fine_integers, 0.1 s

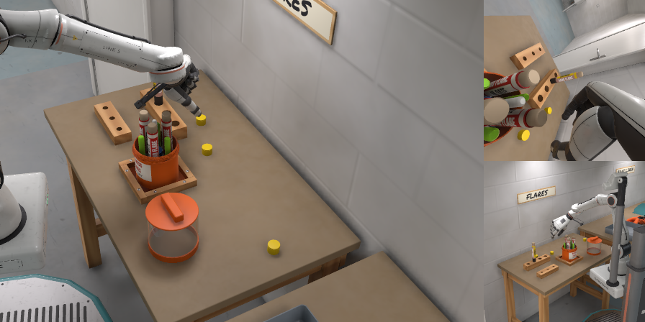R 599 257 198, 51 13 -85, -26 97 -1, 31, tips 21 30 176, 22 103 178, 9 62 105, -14 57 93, -30 56 84. Camera 409 -1142 1192, 18 74 -65, 98 -20 5
59853,25719,19755,-3461,25656,811,3091,2107,3031,17607,2175,10318,17789,881,6186,10526,-1433,5675,9336,-3018,5573,8442

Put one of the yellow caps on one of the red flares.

62079,26431,15137,-4217,25515,1115,3115,2118,3005,17609,2074,10338,17783,872,6186,10537,-1443,5681,9286,-3007,5572,8395
